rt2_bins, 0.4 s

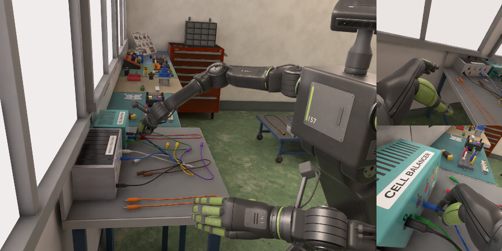R 537 -605 31, 43 -13 -90, -28 -96 1, 0, tips 10 46 121, 17 51 125, 6 45 63, -10 43 56, -22 42 51. L 525 161 192, -2 -85 -53, -96 17 -24, 96, tips 15 12 123, 21 -106 124, 4 -106 125, -13 -107 122, -28 -104 102. Base. Camera 833 654 602, -37 -86 -36, -92 38 6

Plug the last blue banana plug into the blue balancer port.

0 119 126 128 128 128 128 255 126 103 138 123 155 139 128 127 135 128 125 132 128 127 132 129 127 127 128 128 128 0 128 128 128 128 128 128 128 128 128 128 128 128 128 128 128 128 128 128
